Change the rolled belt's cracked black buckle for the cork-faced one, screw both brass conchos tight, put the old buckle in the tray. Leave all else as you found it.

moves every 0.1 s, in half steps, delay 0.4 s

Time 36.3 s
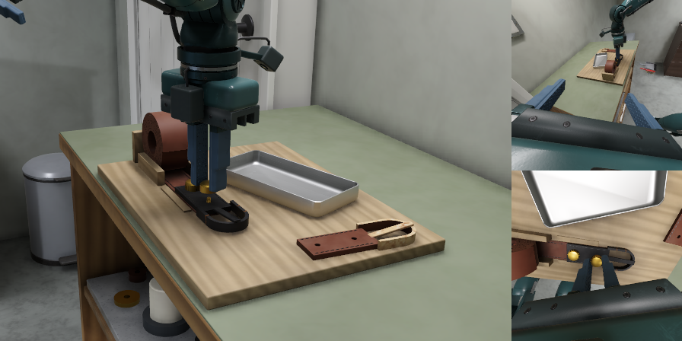C521 R488574425500600500576500435019e459498359 L422531509579533448439538431110e342578549

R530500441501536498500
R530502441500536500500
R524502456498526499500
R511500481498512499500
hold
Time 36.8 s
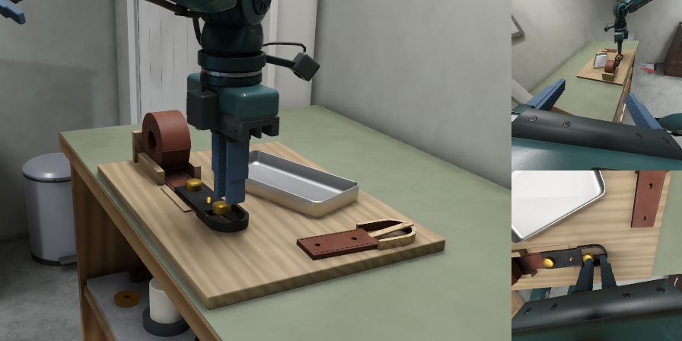C521 R495573412500600500555500416010e455497353 L422531509579533448439538431110e342578549

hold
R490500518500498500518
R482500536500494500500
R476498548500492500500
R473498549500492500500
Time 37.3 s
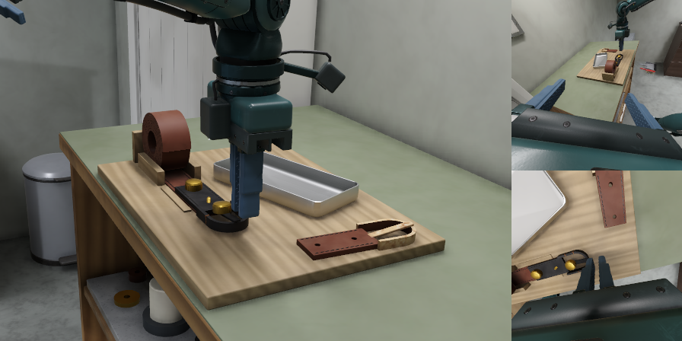C521 R499573405500600500541500409009e453499349 L422531509579533448439538431110e342578549

R477498542500492500500
R484500530
R491500516
hold
hold
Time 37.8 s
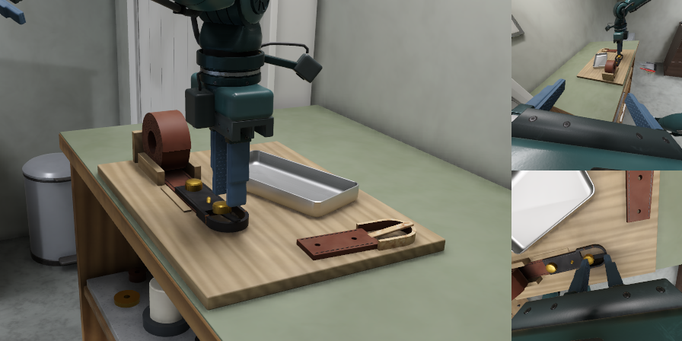C521 R494573415500600500546500411027e455496353 L422531509579533448439538431110e342578549

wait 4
R501510498
R502518496
R502522496
R501516498
R500510500500498500500
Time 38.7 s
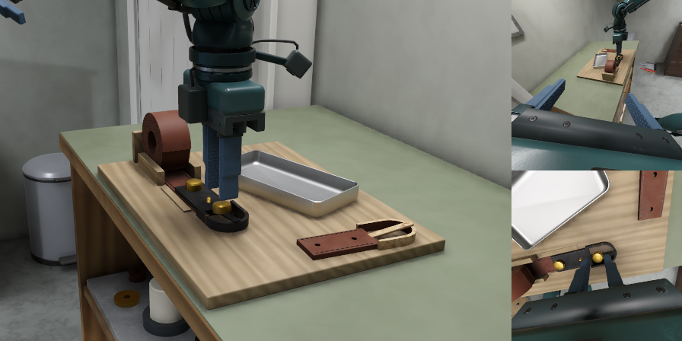C521 R492573418500600500547500412027e456495356 L422531509579533448439538431110e342578549

hold
R500500500
R500498500500500500482
hold
hold
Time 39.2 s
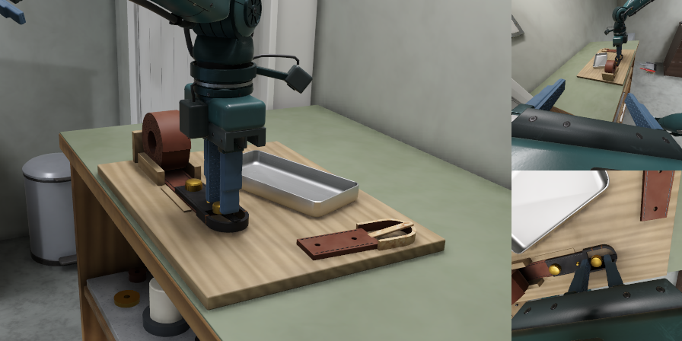C521 R493577417500600500548500412027e456496356 L422531509579533448439538431110e342578549

hold
hold
hold
R504486493500510500500
R508474486500520500500
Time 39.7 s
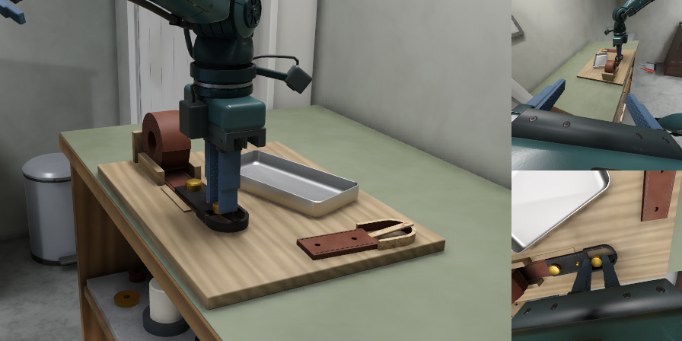C521 R493577417500600500548500412020e457496356 L422531509579533448439538431110e342578549

R513478473500528500500
R519490462500532500500
R522498455500534500500
R524500456500534500500e492514477
R523502458500536500500
R520508459500536500500
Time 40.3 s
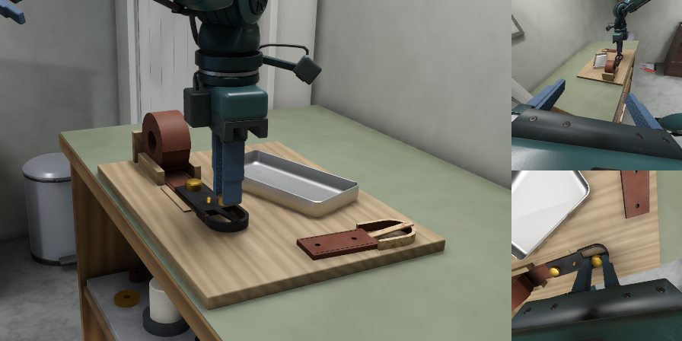C521 R494573414500600500537500407020e455495354 L421531509579533448439538431110e342578549

R516520468500536500500
R511532481500532500500
R505534491500522500500
R502526496501510498510
R500514500
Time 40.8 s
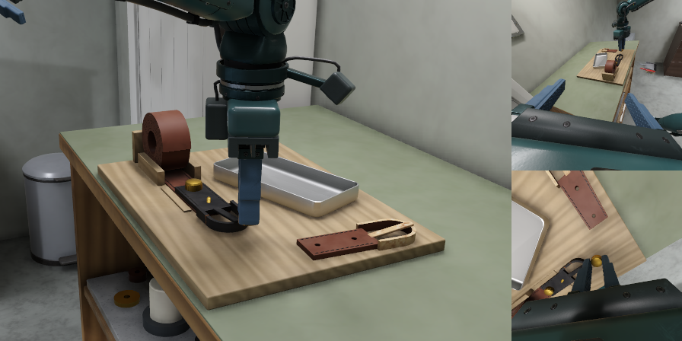C521 R501574402500600500502500400020e453498348 L422531509579533448439538431110e342578549

R500506500500500500500
hold
hold
hold
R497476505500508500500
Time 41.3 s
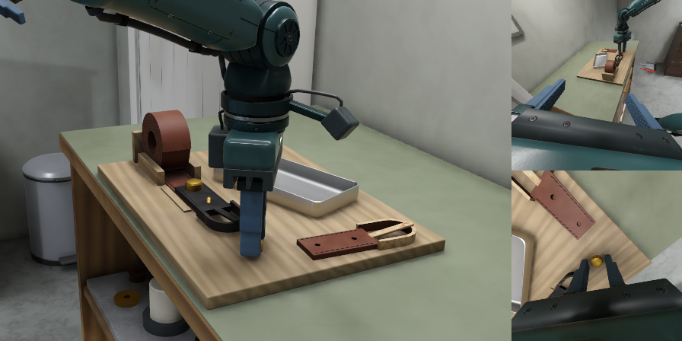C521 R502580400500600500489500401030e453500348 L422531509579533448439538431110e342578549

R493456512500518500500
R482458536500530500500
R469478560500536500500
R462492573500538500500
R461496575500540500500e514478544
R461498575500540500500e515480547
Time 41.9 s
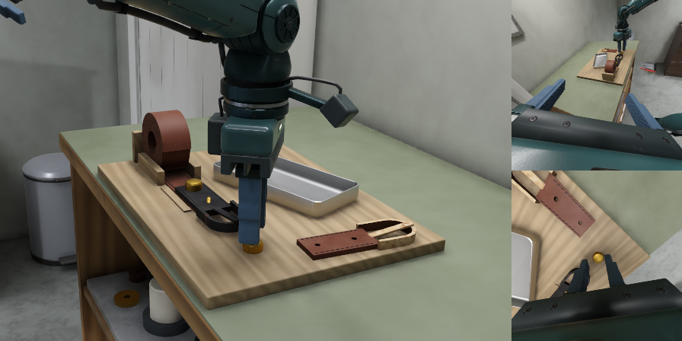C521 R501576401500600500483500402030e453498348 L422531509579533448439538431110e342578549

R460498576500540500500
R463496571500538500500
R466498566501534498500
R474498552503526499500
R481500538502526501500e509502521
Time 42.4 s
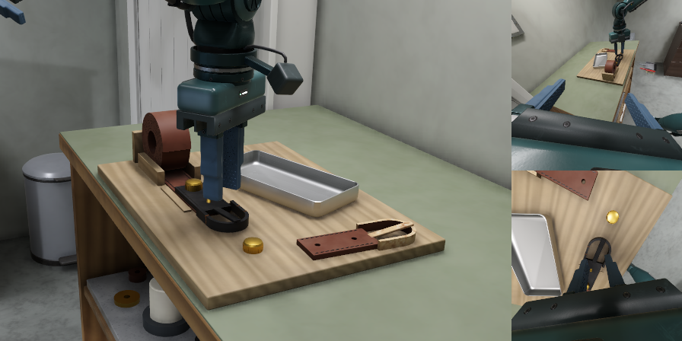C521 R492573419500600500450500413030e455491359 L422531509579533448439538431110e342578549

R489500519502552501500e507508508
R496502507500582500500e503502504
R499502502501598498500e501504498
R500502500501602498500
R501504498503604499500e500500500
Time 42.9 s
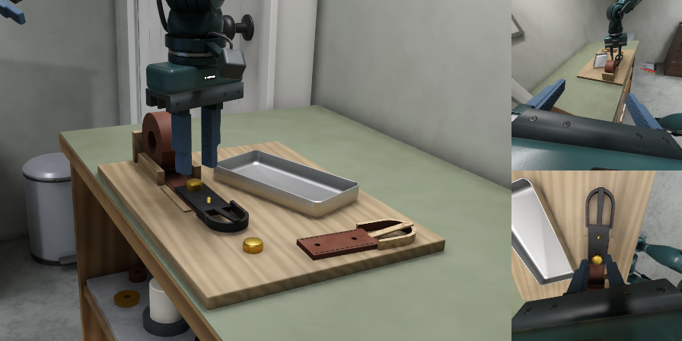C521 R484572434500600500429500429030e458487371 L422531510579533448439538431110e342578549

R500502500503604499500e502502496
R501504498500604500500e501502498
R500502500500604500500e503506499
R500502500501604498500
R500502500501604498500e500498500
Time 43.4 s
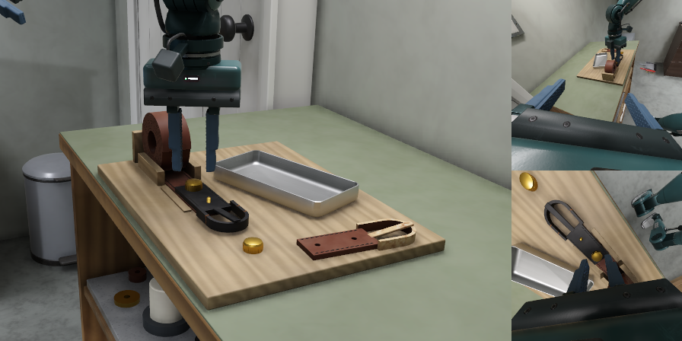C521 R483572436500600500400500509030e458487371 L422531509579533448439538431110e342578549

R500502500500604500500e502502501
R500504500502604501500e502502501
R500504500501602498500e501504498
R500502500501596498500
R500502500500562500500
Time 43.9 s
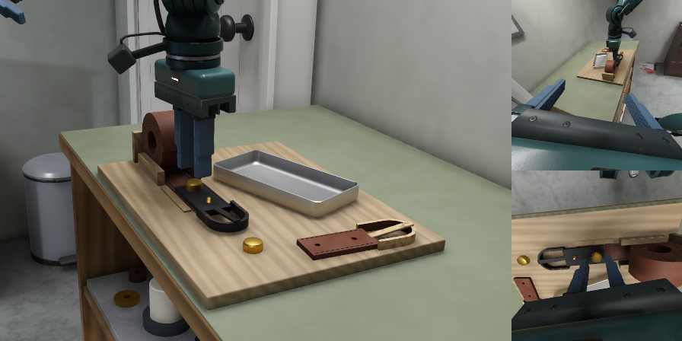C521 R483573435500600500448500586030e458487371 L422531509579533448439538431110e342578549

R500498500500524500500
R500500500
hold
hold
hold
